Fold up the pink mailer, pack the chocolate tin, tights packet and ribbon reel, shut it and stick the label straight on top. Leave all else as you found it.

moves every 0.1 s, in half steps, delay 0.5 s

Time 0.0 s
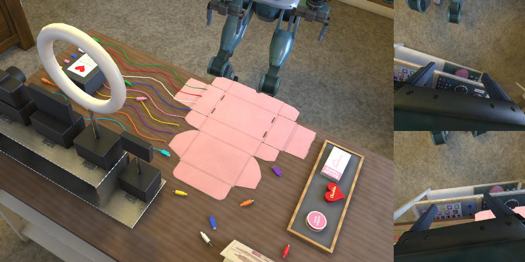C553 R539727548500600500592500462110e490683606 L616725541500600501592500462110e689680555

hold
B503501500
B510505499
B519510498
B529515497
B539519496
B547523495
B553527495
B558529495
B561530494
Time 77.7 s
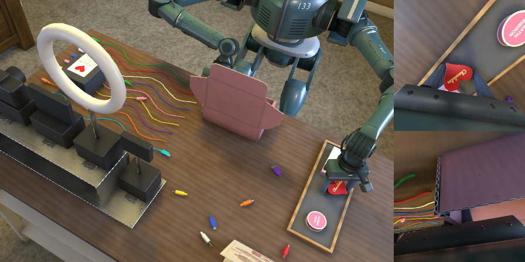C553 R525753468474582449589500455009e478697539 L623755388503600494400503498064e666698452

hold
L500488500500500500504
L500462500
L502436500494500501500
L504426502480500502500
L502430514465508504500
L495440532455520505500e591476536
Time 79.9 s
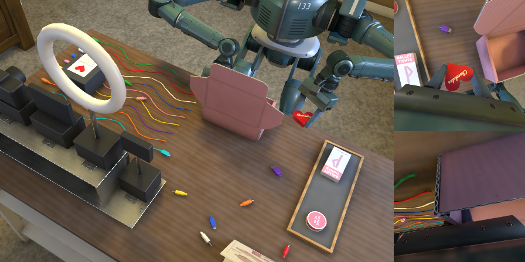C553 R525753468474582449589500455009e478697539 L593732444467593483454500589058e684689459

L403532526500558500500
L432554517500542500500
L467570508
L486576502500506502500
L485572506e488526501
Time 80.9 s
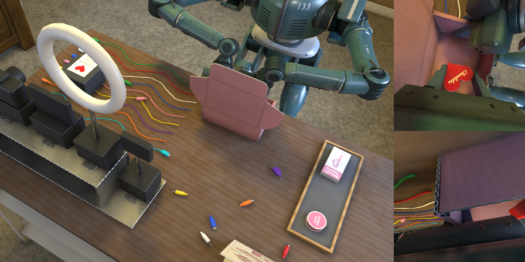C553 R525753468474582449589500455009e478697539 L551748464466593518545499589058e643699450

L500502500
hold
hold
L500500500500500500517
hold
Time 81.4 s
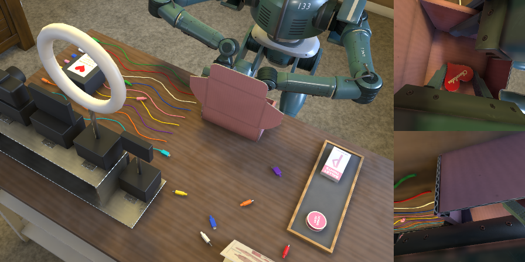C553 R525753468474582449589500455009e478697539 L548756465466593517545500589058e641702450

hold
hold
L500480500
L502434498
L515396496498496498500
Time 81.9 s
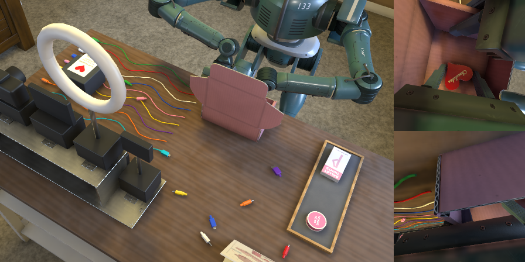C553 R525753468474582449589500455009e478697539 L548756465466593517545500589068e641702450

L541394488498484498500
L573418480500472496500
L600454471501462492500
L617480464499454490500
L623494461499450490500
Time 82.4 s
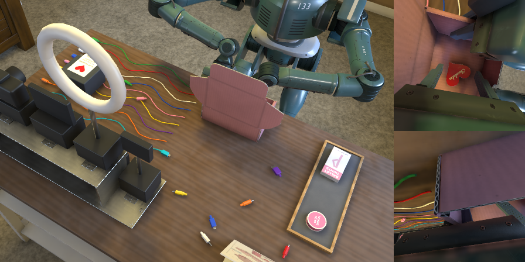C553 R525753468474582449589500455009e478697539 L549745465467593517544500590075e642696450

L624496455499448492500e612490528
L618498446499448492500e603494533
L614500434501446494500e594500538
L605504423500442496500
L598506414500440498500
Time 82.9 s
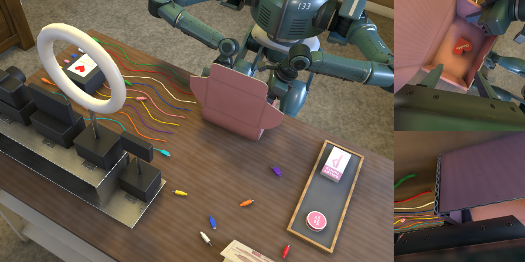C553 R525753468474582449589500455009e478697539 L574732457469595504511499599075e666689452

L592508409500440500500
L591510407500442500500
L591510405500442500500
L586516409500444500500
L575532424500452500500
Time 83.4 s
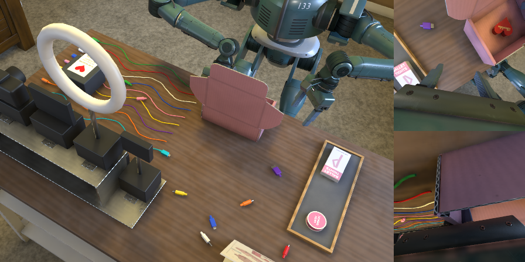C553 R525753468474582449589500455009e478697539 L600732442474596491467500594075e686689460

L554538444500464500500
L530526469498480500500
L511510487
hold
L498500500500500498500
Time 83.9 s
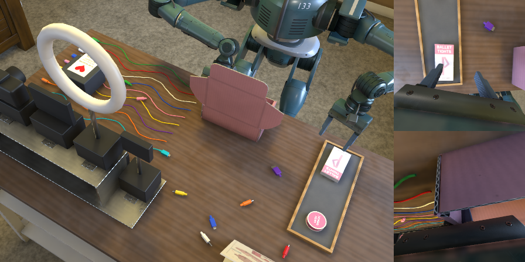C553 R525753468474582449589500455009e478697539 L624736418482596480424499565075e697693467

hold
L498500500500500500500
L502508500
L502528500500498500500e502500502
L500546500
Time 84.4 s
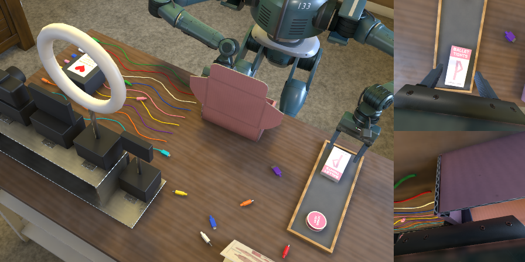C553 R525753468474582449589500455009e478697539 L629741412485596477417500555075e699694468

L500556498
L500554500
L500542500
L500528500
L500516500
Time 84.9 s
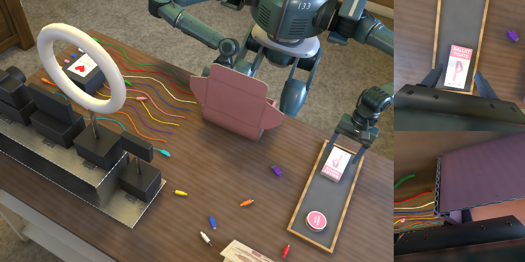C553 R525753468474582449589500455009e478697539 L629744412485596477416500554075e699694468

hold
L500502500
hold
hold
L500500500500500500497
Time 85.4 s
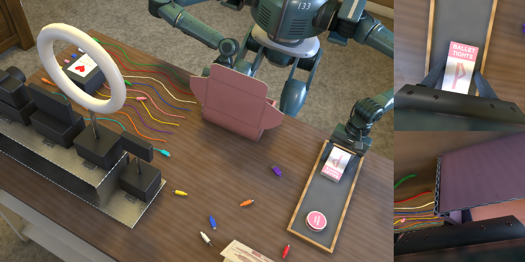C553 R525753468474582449589500455009e478697539 L629755412485596477416500554075e699697468

hold
L500500500500500500497
L500500500500500500497
L500500500500500500497
L500500500500500500497
L500500500500500500497
L500500500500500500497
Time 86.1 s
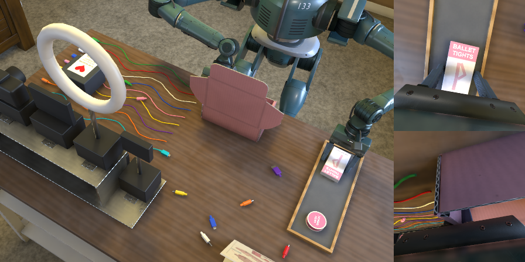C553 R525753468474582449589500455009e478697539 L629756412485596477416500554072e699697468

L500500500500500500497
L500500500500500500497
L500500500500500500497
L500500500500500500497
hold
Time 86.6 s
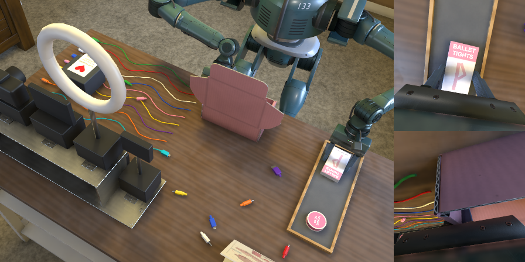C553 R525753468474582449589500455009e478697539 L629756412485596477416500554064e699697468

L500500500500500500497
L500498500
L500478500500500500497
L500450500
L500424500
L498412504500500500497
L473424529500518500500
L441446560500538500500e487482491
